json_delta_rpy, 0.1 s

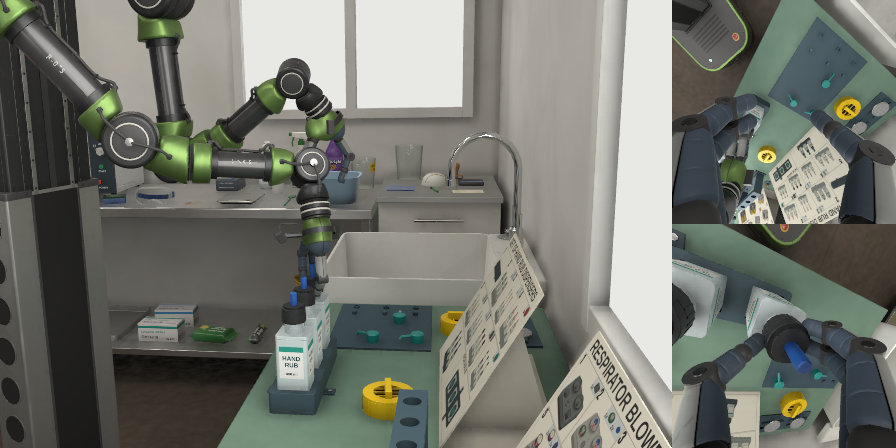R 505 159 173, -22 20 -95, -72 63 30, 35, tips 0 -27 144, 12 26 146, -12 25 146. L 429 349 360, 0 0 -100, 64 77 0, 54, tips 0 36 145, 12 -35 146, -12 -35 146. Base. Camera 1266 -1051 592, -49 85 -20, 87 50 -2

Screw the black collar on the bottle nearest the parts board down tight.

{"right": {"position": {"x": -1.1, "y": -0.5, "z": -0.1}, "rotation": {"roll": 0.1, "pitch": 0.0, "yaw": -12.5}, "grip": 0.16}}
